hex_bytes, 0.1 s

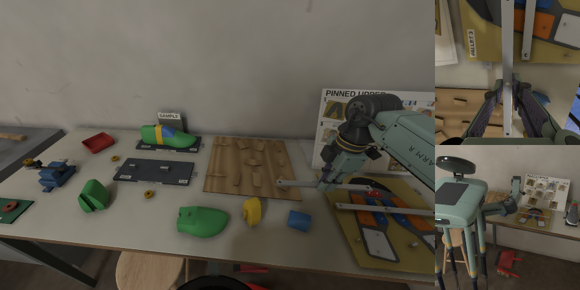R 328 415 326, 0 100 1, -8 1 -100, 18. Base. Camera 491, 0 63 77, 100 0 0

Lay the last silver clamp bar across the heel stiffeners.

9328DC802800800800FFF800800800
